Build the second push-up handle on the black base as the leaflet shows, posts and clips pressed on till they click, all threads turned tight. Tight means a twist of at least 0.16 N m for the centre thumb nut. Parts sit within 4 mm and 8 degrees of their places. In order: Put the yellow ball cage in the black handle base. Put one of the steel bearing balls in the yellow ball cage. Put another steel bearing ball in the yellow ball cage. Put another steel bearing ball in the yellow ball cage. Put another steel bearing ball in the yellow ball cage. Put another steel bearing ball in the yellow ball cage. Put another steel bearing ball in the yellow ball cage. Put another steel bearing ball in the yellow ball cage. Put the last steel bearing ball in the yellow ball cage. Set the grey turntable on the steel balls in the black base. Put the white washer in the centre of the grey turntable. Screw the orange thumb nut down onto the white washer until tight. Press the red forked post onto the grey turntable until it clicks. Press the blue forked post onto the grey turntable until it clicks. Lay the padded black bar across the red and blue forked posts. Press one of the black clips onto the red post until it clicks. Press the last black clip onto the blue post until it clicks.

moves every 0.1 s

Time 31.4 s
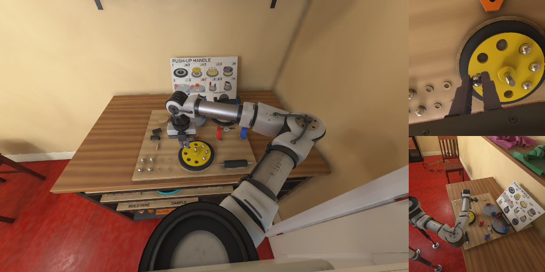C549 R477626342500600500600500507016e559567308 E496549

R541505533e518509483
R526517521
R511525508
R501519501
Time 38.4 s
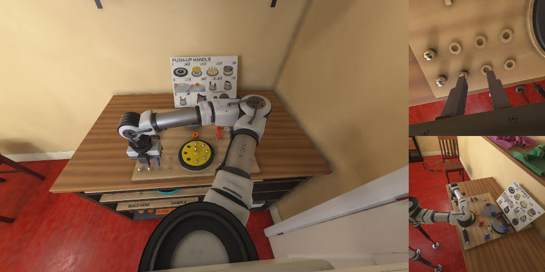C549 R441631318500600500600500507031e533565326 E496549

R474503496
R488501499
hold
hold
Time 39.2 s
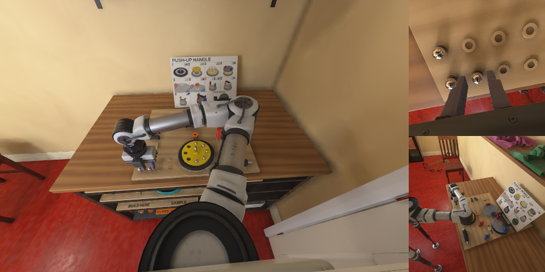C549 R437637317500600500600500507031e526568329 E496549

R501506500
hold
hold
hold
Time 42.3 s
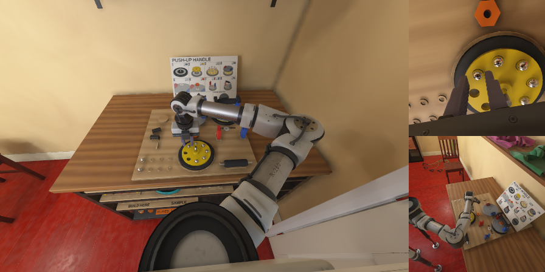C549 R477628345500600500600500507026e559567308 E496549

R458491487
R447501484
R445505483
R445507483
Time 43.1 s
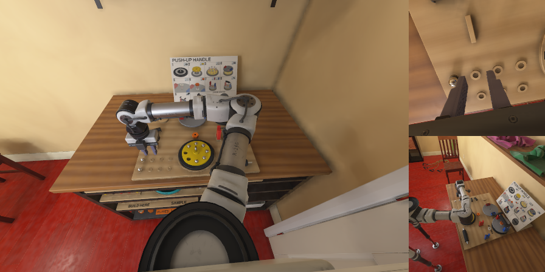C549 R434630332500600500600500507031e524566329 E496549

R467505490
R482503494
hold
hold
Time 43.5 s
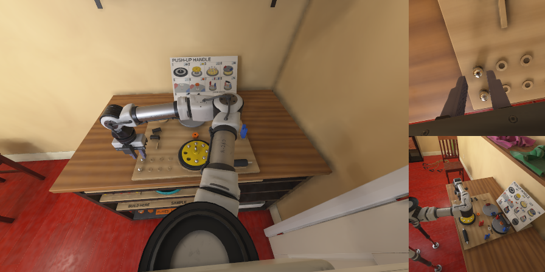C549 R425632329500600500600500507031e515567332 E496549

hold
R501511500
R502521500500500500470
R502517501
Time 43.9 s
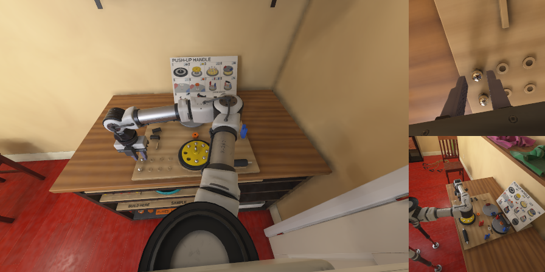C549 R425636329500600500600500507031e515569332 E496549

R500506501
R500501500
hold
hold
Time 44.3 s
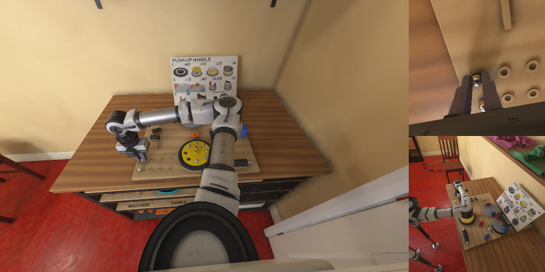C549 R425637329500600500600500507016e515570332 E496549

R501498500
R503486500
R509474499
R529476499
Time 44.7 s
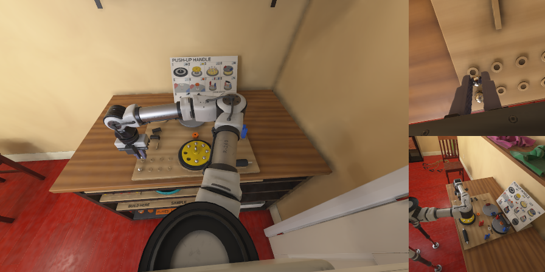C549 R428631329500600500600500507016e517567331 E496549

R550484499
R561490499e560499476
R562491498
R562492498
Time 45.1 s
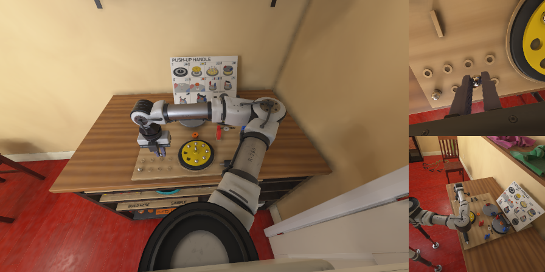C549 R453626328499600500600501507016e540565322 E496549

R562493498
R561497498
R556503498
R536517499
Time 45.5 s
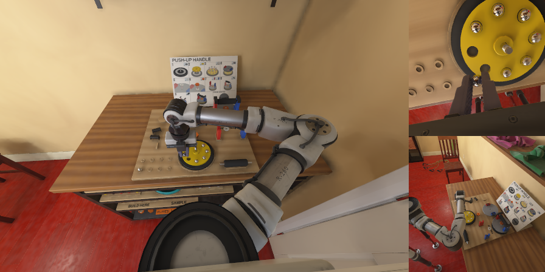C549 R477626328500600500600500506016e562566304 E496549

R514527500
R502521500
R499508500
hold
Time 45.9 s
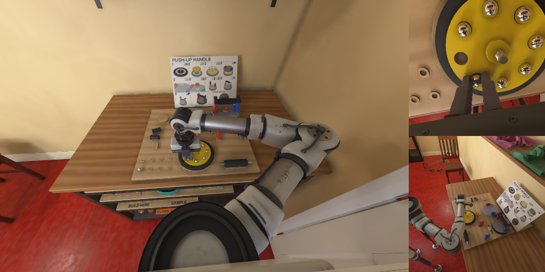C549 R479633328500600500600500507016e565569301 E496549

hold
R500500501500500500510
hold
hold
hold
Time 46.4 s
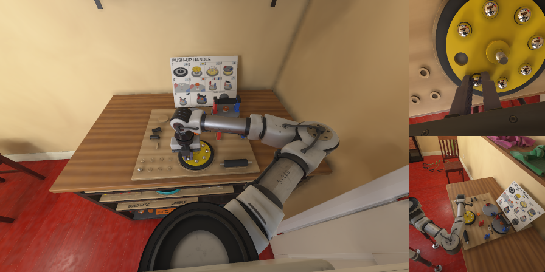C549 R479633328500600500600500507016e565569301 E496549

hold
hold
R500498500
R499488500
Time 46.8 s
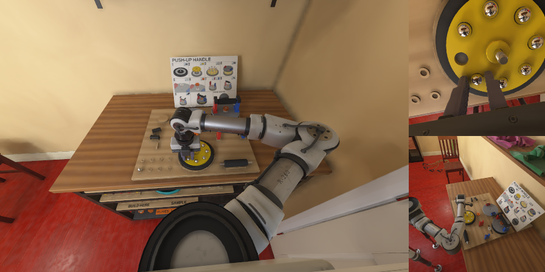C549 R479633328500600500600500507026e565569301 E496549

R494478499500500500505
R476483495
R457494491
R446503489
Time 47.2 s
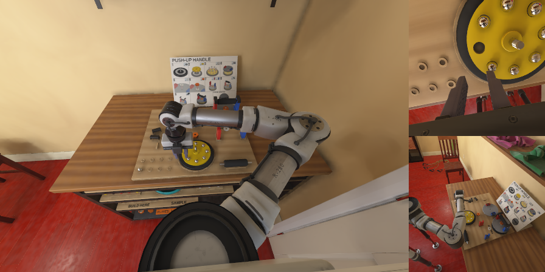C549 R469626326500600500600500507031e558565309 E496549

R444505489
R445506489
R445506488
R445507488
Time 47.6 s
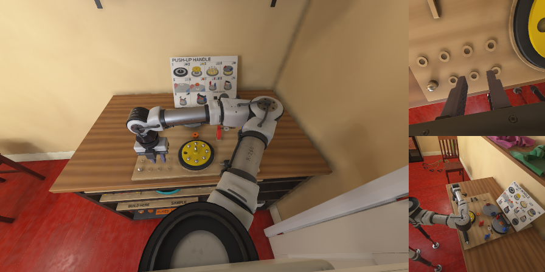C549 R446629321500600500600500507031e536565324 E496549

R447506489e446506523
R456505491
R467504493
R483502496
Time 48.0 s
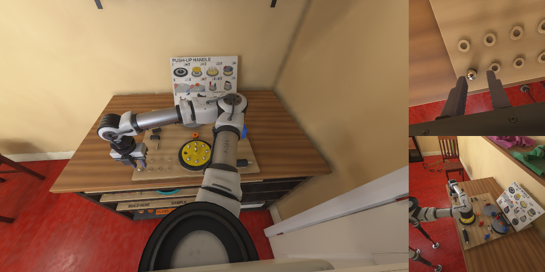C549 R427632317500600500600500507031e516567332 E496549

R494501499
R500500500
hold
hold
hold
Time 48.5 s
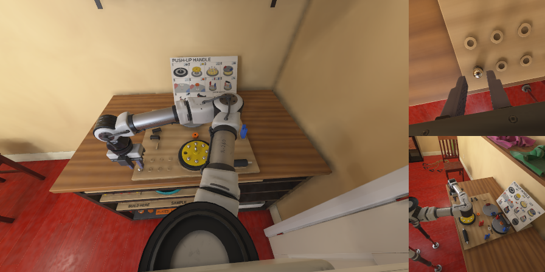C549 R426632317500600500600500507031e515567332 E496549

R501512500
R502522500500500500470
R501517500
R501506500
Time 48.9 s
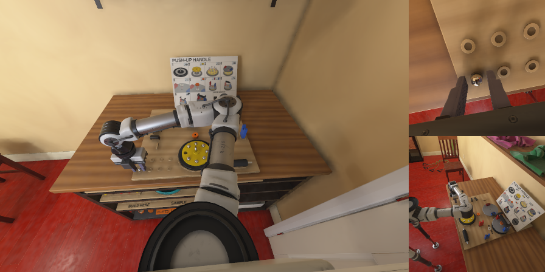C549 R426638317500600500600500507025e515570332 E496549

hold
hold
R500500500
R500498500
R502487501
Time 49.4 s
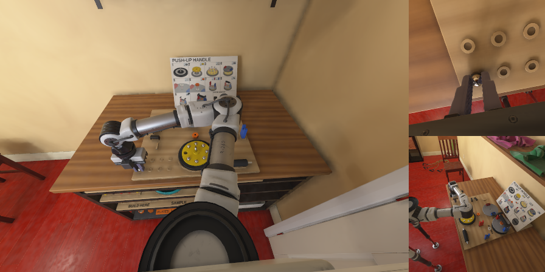C549 R426637317500600500600500507016e515570332 E496549

R508475503
R526476510
R544485518
R554491522
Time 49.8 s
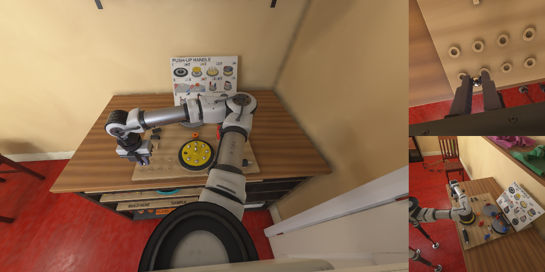C549 R437629321500600500600500507016e527565328 E496549

R556493523
R556493522
R556494523
R556497523
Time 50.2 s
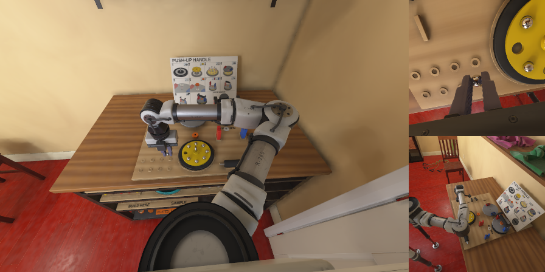C549 R460626330500600500600500507016e549565316 E496549

R551502520
R533514513e523514481
R514525506e508516494
R502520501
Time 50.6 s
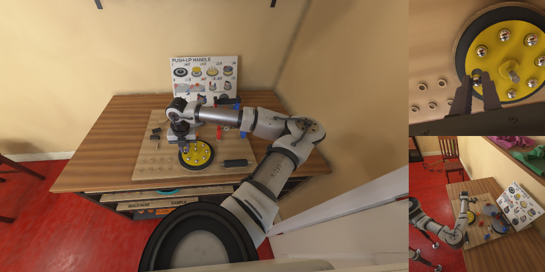C549 R474631336500600500600500507016e560569307 E496549

hold
R499500500
R500500500
hold
hold
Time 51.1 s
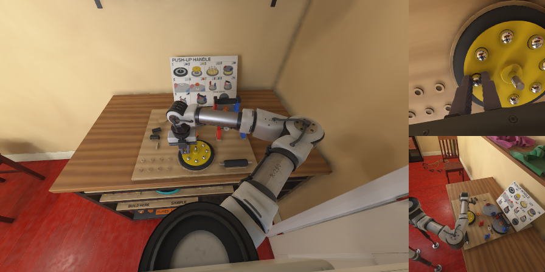C549 R475633336500600500600500507016e560570307 E496549

hold
R500500500500500500510
hold
hold
hold
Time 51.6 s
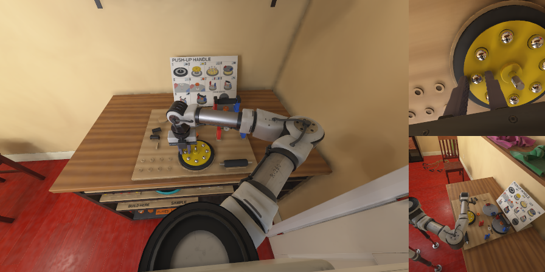C549 R475633336500600500600500507026e560570307 E496549

hold
hold
R500493501
R499482501
R497478513500500500515
